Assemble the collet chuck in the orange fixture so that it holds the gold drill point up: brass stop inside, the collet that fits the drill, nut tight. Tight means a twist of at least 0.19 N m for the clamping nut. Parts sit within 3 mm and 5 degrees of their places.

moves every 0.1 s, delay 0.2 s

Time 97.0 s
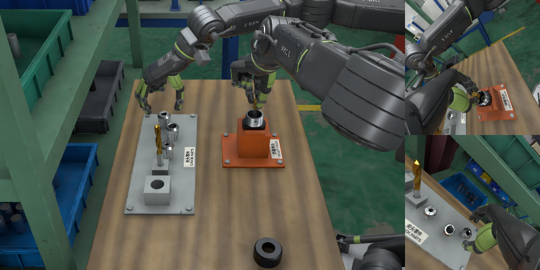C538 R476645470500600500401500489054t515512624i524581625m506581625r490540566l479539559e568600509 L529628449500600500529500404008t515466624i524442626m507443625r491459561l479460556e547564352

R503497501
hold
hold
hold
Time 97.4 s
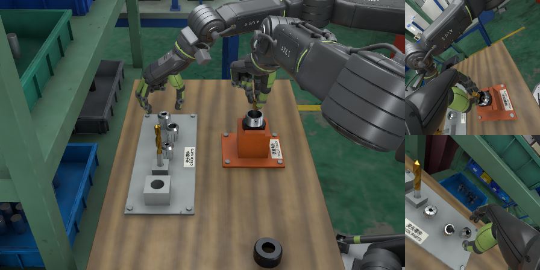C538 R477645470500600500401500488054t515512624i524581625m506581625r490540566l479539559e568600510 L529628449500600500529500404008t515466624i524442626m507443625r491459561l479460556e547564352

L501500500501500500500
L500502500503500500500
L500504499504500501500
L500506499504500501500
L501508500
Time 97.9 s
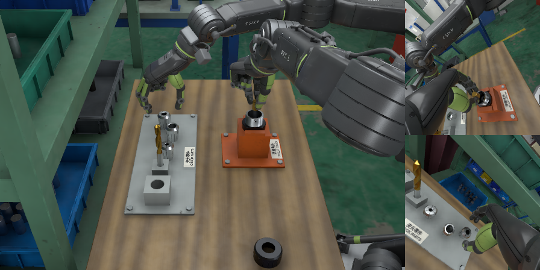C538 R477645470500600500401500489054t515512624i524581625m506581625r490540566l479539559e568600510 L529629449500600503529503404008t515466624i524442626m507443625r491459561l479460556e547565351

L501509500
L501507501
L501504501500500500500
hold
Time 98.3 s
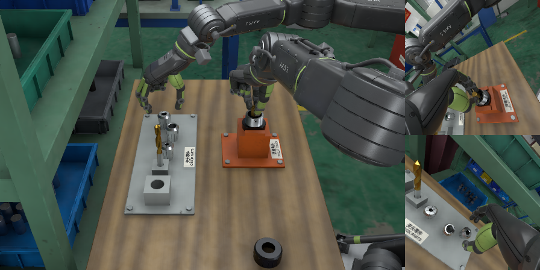C538 R477645470500600500401500489054t515512624i524581625m506581625r490540566l479539559e568600510 L529633448500600506529506404008t515466624i524442626m507443625r491459561l479460556e547567350

L502500500t500498500
Lt500499500i500501500m500501500
Lt500501500i500499500m500499500
Lt500504500i500497500m500497500
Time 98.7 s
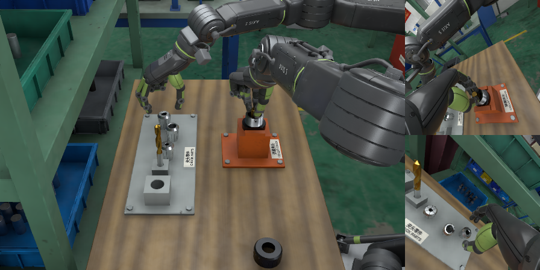C538 R477645470500600500401500489054t515512624i524581625m506581625r490540566l479539559e568600510 L529634448500600506529506404008t515466624i524442626m507442625r491459561l479460556e547568350

Lt500506500i500495500m500495500
Lt500513500i500487499m500487499r500500502l500500502
Lt500514500i500490499m500490499
L501499501t500508500m500493500r500501503
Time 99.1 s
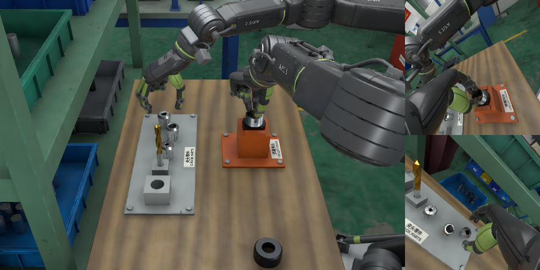C538 R477645470500600500401500489054t515512624i524581625m506581625r490540566l479539559e568600510 L529634448500600506529506404016t515469624i524438626m507438626r491459561l479460556e547568350

Lt500500501i500499500r499500502l500500502
Lt500497500r499500502
Lt500497500r500500502l500501501
Lm500501500l500501501
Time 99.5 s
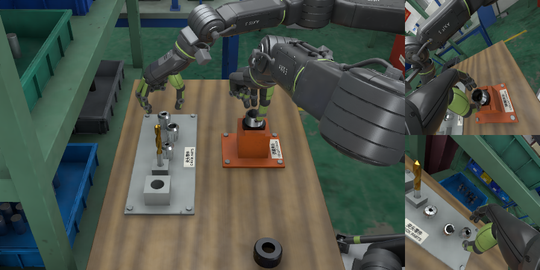C538 R477645470500600500401500489054t515512624i524581625m506581625r490540566l479539559e568600510 L529634448500600506529506404034t515479624i524429625m507429625r490460564l479460558e547567350

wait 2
R501502502 L501492500
R501506503t500501500 L501485498t500502500i500498500m500498500
R502511503t500506500i500497500m500497500l500500499 L502481488500499500500
R502513503t500503500l501500500 L502482474499498500500t500505500i500495500m500495500
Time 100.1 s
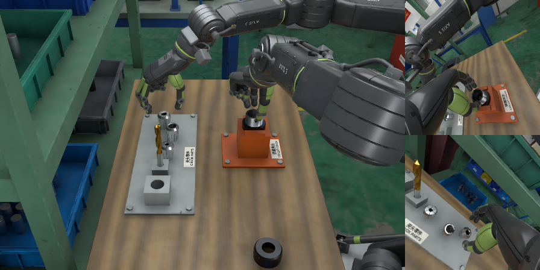C538 R476645470500600500401500488054t515512624i524581625m506581625r490540566l479539559e568600510 L528633448500600506529506404032t515477624i524430625m507430625r490460566l478461559e547567350

R501512502t500504500 L502492459499497500500
R501508501t500504500i500496500m500496500l500500501 L502506449499497500500t500506500i500495500m500494500
Rt500511500i500488500m500488500 L502513446498497500500i500496500
Rt500511500i500488500m500488500 L502514446498496500500t500505500i500495500m499495500
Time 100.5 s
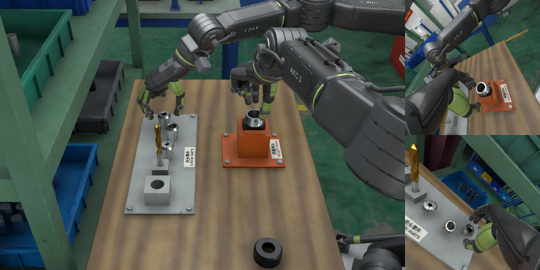C538 R476651471500600500401500489048t515516625i524579625m506579625r490540566l479539559e568603511 L529627437499600505532505405040t515481624i524425625m507426625r490460566l478461559e554574338

Rt500511500i500487500m500488500 L503514446498496499500t500505500i500495500m499495500
Rt500501500i500494500m500495500 L503514447497497499500t500505500i500495500m500495500e531577486
Rt500502499i500499499m500499499 L502514446497497500500t500506500i500495500m500495500e534571495
Rt501509497i499498498m500498498r500500499l500500498 L502515445497496500500i500495500m500496500e536563501
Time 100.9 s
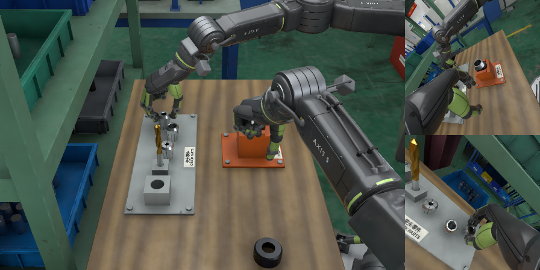C538 R476652471500600500401500489027t515525625i524567626m506568626r490540566l478539560e568604511 L529633414499600505537505407052t515487624i524420625m506419625r490460566l479461559e567604323

Rt501515496i499496498m500496498r500500497l501500497 L503514446497496500500t500506500i500494500m500494500e534551505
R501499500i499494499m500494498 L502515446497496499500e532538506
Rr500500497l501501497 L502520455497497499500t500505500i500496500m500495500
Rr500500497 L502525466498498500500
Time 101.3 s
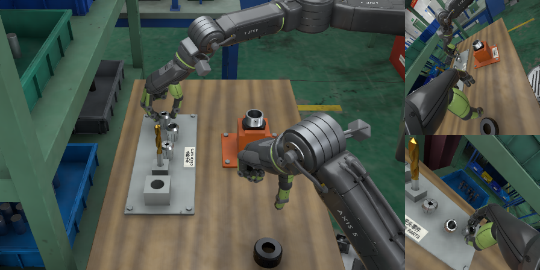C538 R476652471500600500401500489026t516526624i524567625m506567625r490540564l479539558e568604511 L530639390499600503542503409064t515493624i524413625m506414625r490460566l479461559e582633323

Rl500500498 L501522481498498500500
Ri499494498r500500497l500500498 L501516494
L500508500
Rr500501497l500501498 L501502501
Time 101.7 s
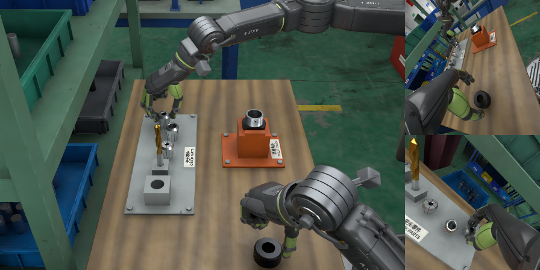C538 R476652471500600500401500489025t515526624i524566626m506567625r490540561l479540555e568604511 L530649375500600501545501411073t515497624i524409625m506409625r490460566l479461559e593643326

L501499500
hold
Rr500501499l500501498
hold
R502495501
